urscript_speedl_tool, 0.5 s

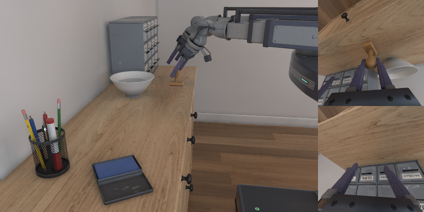R 72 309 1459, -49 82 29, -51 0 -86, 80. L 65 312 1181, -49 83 26, -48 0 -88, 30. Camera 398, 0 36 93, 100 1 0

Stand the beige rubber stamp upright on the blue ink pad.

speedl(in_tool([0.001, 0.000, 0.000, 0.00, 0.00, 0.00]), a=5) # right
rq_move(0) # right
speedl(in_tool([0.034, 0.205, -0.022, -0.11, 0.00, -0.17]), a=5) # left
rq_move(185) # left
